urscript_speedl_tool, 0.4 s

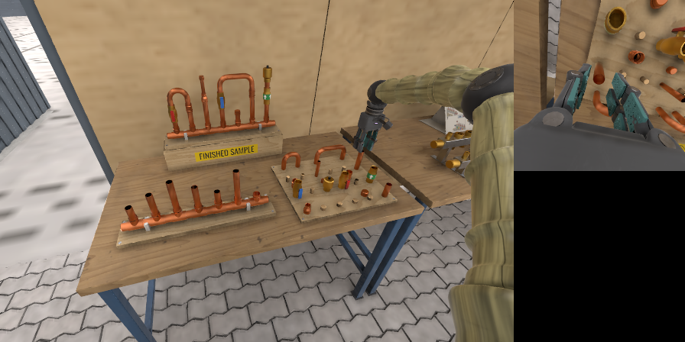R 459 525 881, 0 100 0, -96 0 -27, 39. Base. Head -14 37. Camera 650, 0 60 80, 100 0 0

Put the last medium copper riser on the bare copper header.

speedl(in_tool([0.001, 0.000, 0.094, 0.00, 0.00, 0.00]), a=5)
rq_move(167)
set_base([0.000, 0.000, 0.000])
set_head([0.00, 0.00])
